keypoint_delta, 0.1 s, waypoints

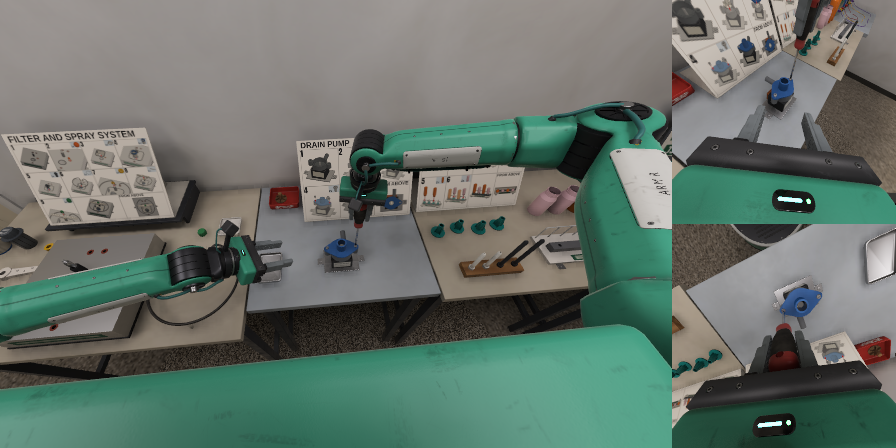R 65 519 421, -1 100 1, -99 -1 12, 33. L -139 549 319, 74 50 45, 53 -2 -85, 55. Base. Head -5 53. Camera 1619, 0 80 60, 100 0 0

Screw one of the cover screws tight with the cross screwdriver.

R498500500469499511535500489 L501498500498503499497503499 B500500500 E499499
